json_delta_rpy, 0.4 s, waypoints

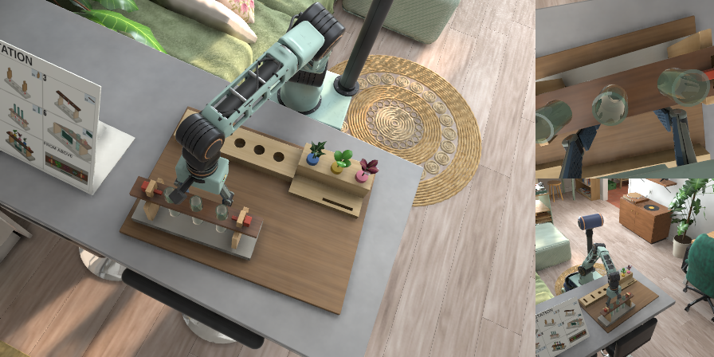R 550 -107 59, 1 0 -100, 3 -100 0, 92. Base. Camera 893 77 974, -45 -6 -89, -34 94 10

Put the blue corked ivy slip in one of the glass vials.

{"arm": {"position": {"x": -10.6, "y": 7.0, "z": 111.3}, "rotation": {"roll": -0.2, "pitch": -1.1, "yaw": 0.0}}}
